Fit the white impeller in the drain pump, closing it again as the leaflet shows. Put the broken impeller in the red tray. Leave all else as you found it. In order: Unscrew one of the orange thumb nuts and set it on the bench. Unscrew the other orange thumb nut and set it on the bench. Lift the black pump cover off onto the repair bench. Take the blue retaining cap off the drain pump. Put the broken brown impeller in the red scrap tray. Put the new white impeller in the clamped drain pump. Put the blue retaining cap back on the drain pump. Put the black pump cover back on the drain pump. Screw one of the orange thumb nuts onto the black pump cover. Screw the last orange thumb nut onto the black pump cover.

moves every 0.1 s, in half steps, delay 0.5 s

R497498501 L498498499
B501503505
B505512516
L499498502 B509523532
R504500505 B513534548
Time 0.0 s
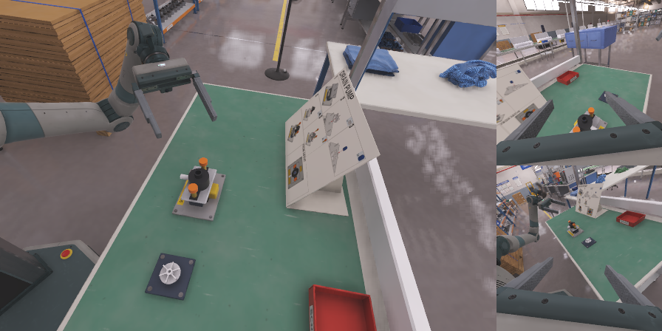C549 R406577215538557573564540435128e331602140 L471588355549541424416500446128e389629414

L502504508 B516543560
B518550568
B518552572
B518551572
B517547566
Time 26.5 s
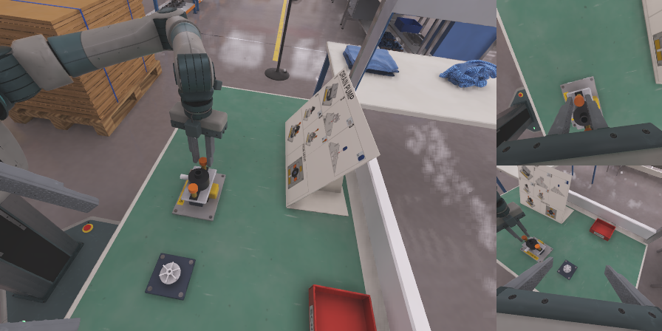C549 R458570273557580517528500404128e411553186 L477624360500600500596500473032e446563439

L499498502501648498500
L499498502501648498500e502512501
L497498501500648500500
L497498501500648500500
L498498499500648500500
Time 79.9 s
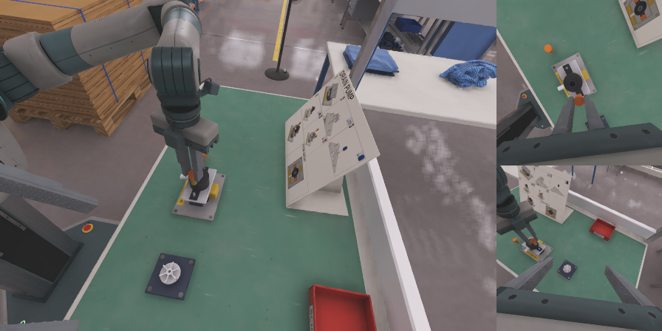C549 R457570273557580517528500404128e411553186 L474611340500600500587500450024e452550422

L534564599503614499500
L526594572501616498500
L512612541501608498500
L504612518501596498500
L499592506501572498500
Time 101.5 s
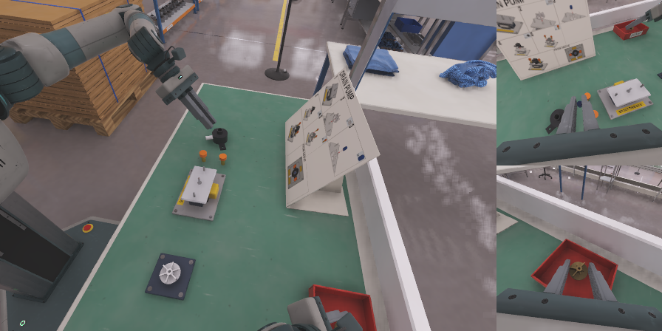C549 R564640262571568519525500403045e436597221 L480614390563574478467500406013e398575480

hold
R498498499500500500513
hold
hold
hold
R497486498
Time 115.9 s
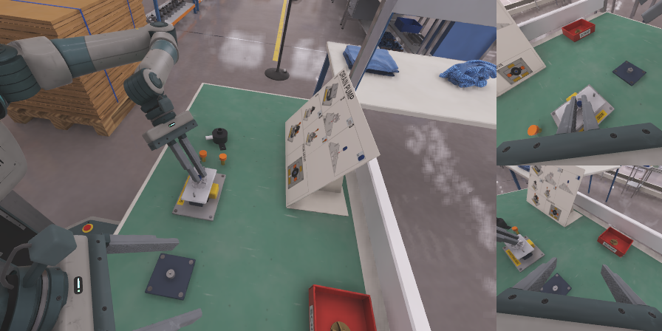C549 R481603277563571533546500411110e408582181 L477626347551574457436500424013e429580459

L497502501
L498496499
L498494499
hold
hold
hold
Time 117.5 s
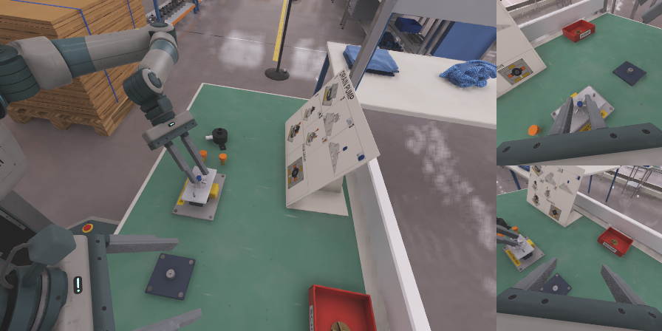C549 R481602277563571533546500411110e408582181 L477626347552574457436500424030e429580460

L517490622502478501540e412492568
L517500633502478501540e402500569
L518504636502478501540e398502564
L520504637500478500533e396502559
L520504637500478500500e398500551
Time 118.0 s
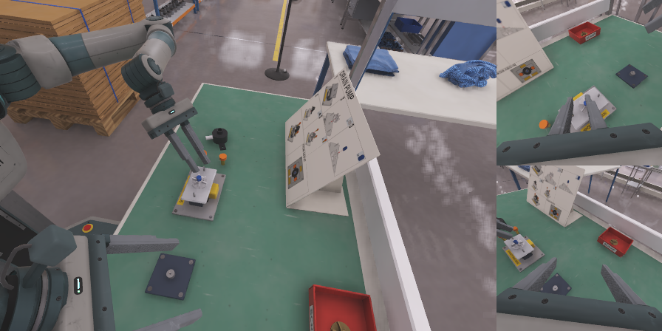C549 R482603277563571533546500411110e408582181 L478619353553575460440500420030e427577462

L520502637501478498500
L519506634501478498500
L518514632501476498500
L515530613501476498500
L509548583499478497500
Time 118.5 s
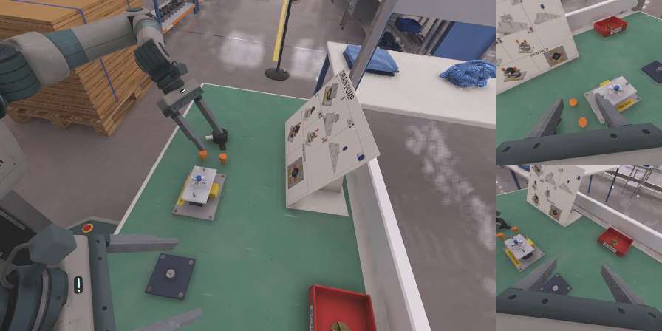C549 R481603277563571533546500411110e408582181 L482619380558575469453499412078e407576476

L505556549499482497500
L502550522
L501534507501494498500
hold
hold
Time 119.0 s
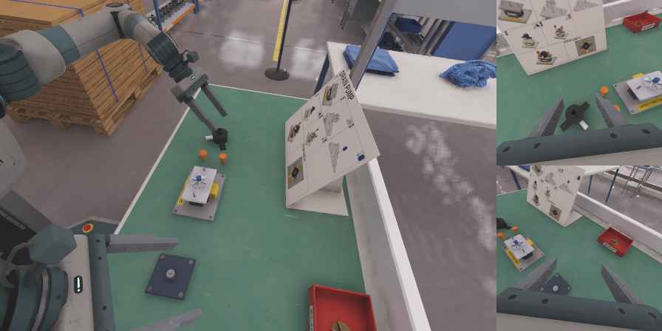C549 R481602277563571533546500411110e408582181 L486622406563574478467500405078e387576483

hold
hold
hold
hold
hold
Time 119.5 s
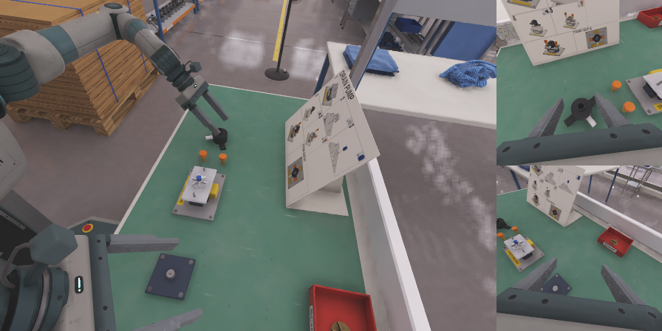C549 R482603277563571533546500411110e408582181 L486631411565574482474500404078e384577484

hold
L497512496500498500500
L497528496
L497538498
L497538498500498500500
L497530501
L497524498
L498514499
hold
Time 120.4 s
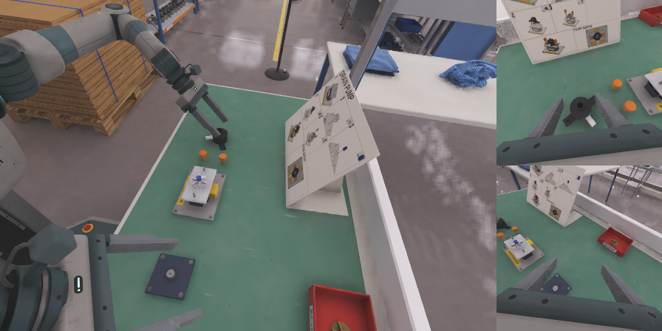C549 R481602277563571533546500411110e408582181 L486634410565574483475500403078e384577484

L498502499
hold
L498498499500500500474
L498498499
hold
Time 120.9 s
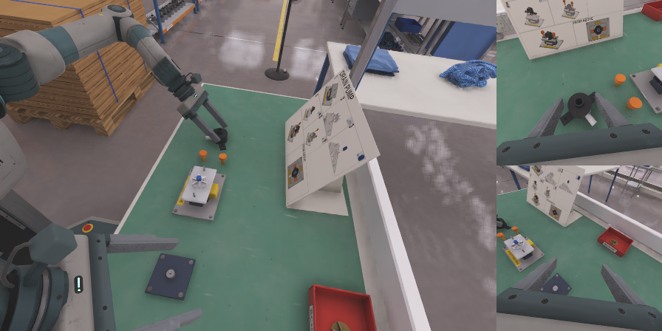C549 R481603277563571533546500411110e408582181 L486639411565574483475500403078e385578484

hold
hold
L498498499500500500491
hold
hold
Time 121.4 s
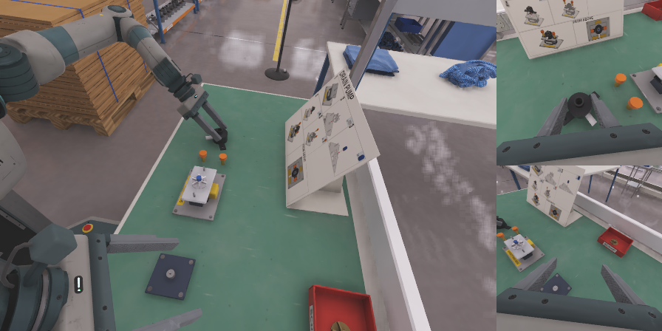C549 R481603277563571533546500411110e408582181 L486640411565574483475500403057e385578484

L497480498500502500500
L497458498502504501500
L497422498502508501500
L495394493502514501500
L493380471502520501500
L489386441502522501500
L485416404499524502500
Re501502498 L481450377499522502500e587492471
L478474359500522500500e602490461
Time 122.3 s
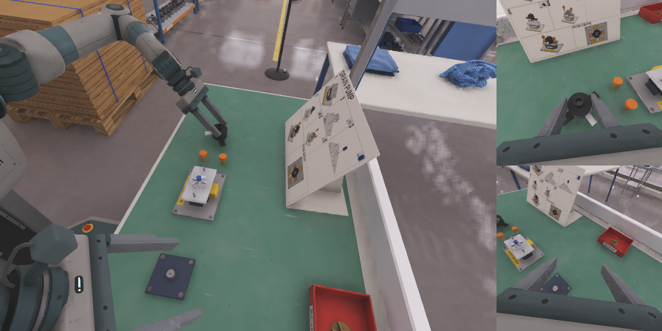C549 R482603277563571533546500411110e408582181 L486633411564574482473500404057e385577484

L477484352500520500500
L476486349500520500500
L474488348498520499500
L476488349498522499500e621492423
L474490353498522499500e616494418
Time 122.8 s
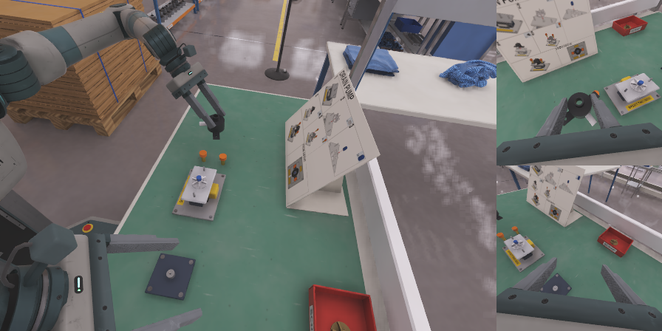C549 R482603277563571533546500411110e408582181 L484615395560575473459500409057e391575482

L476500366498520499500e604496420
L478510383497518496500e586502429
L485528421499516497500e555514450
L489536457498512499500
L494536485
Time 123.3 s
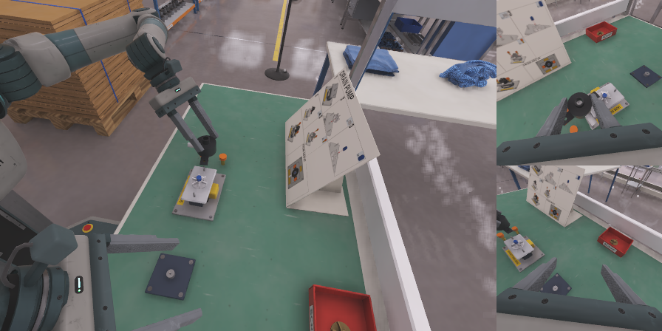C549 R482603277563571533546500411110e408582181 L480613365556575464446500416057e415574471

L497526498
L497516501
hold
hold
hold
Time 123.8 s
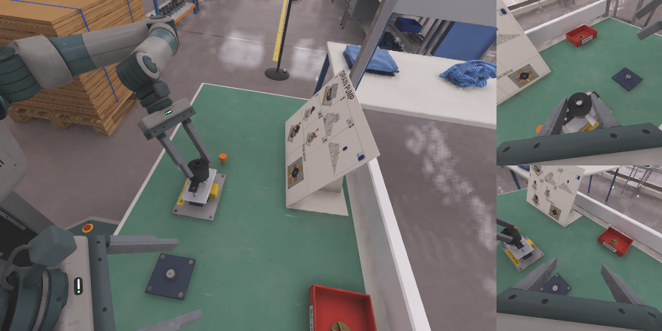C549 R482603277563571533546500411110e409582181 L477617346552574458437500422057e431575458

hold
hold
hold
hold
L497498501
hold
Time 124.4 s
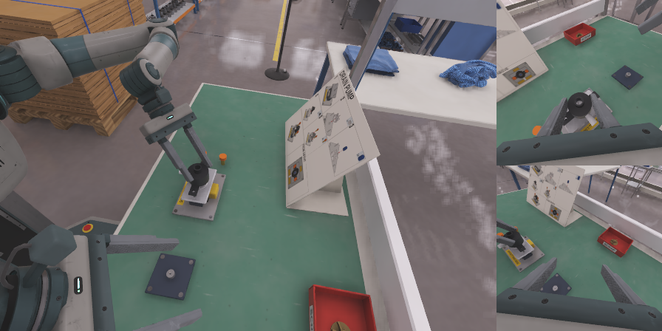C549 R481603277563571533546500411110e408582181 L477620346552574457436500423057e430577459

hold
L497500501501500498500
L497504501
L497508501
L498512499
L498512499
L498512499
L498512499
L498512499
L497512501
L497512501
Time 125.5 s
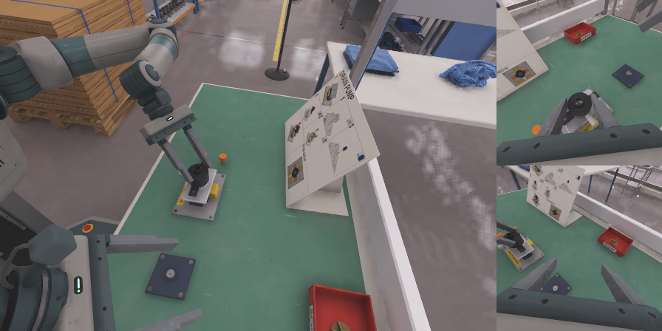C549 R481603277563571533546500411110e409582181 L477621347552574458436500423057e430578459

L497510501
hold
hold
hold
L500500500500500500517
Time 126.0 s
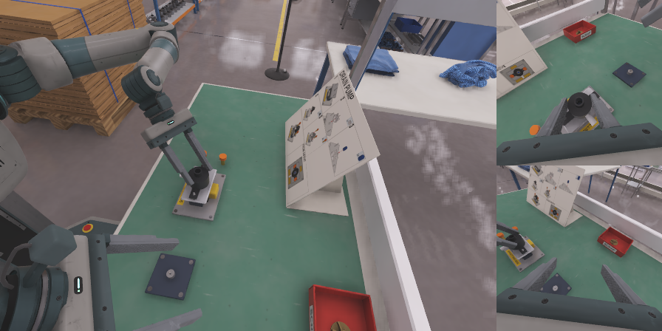C549 R481603277563571533546500411110e409582181 L477624346552574458436500423057e430580459

hold
hold
hold
L496490500500498500500
L496474500
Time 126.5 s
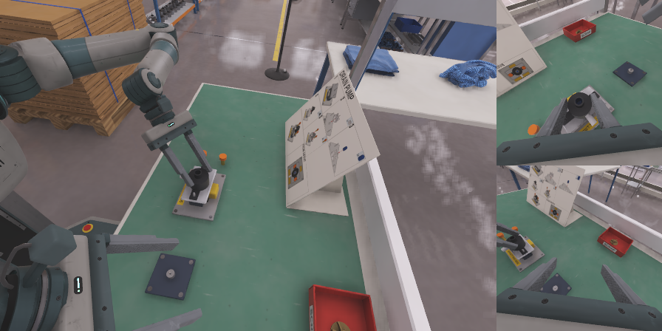C549 R481603277563571533546500411110e409582181 L477626347552574457436500423057e430581459

L499452506500490512500
Re501502503 L505432516502478529500e520440481
L515432543502464545500
L531452577504454555500
L544478607507448557500
L552494625510444556500
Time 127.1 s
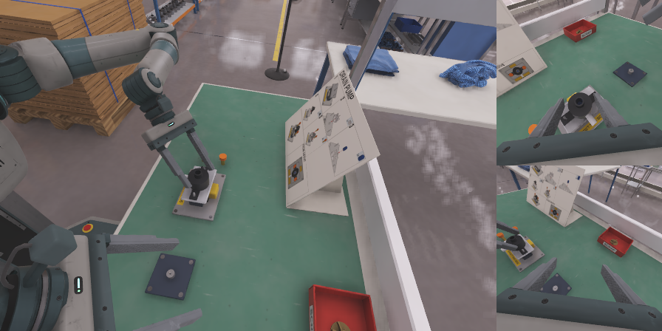C549 R482603277563571533546500411110e409582181 L477625347552574458437500422074e430580459

L552514625515440556470
L545542617521434557500e523490476
L532570591524434552500
L515586559524440543500
L501584530522452531500
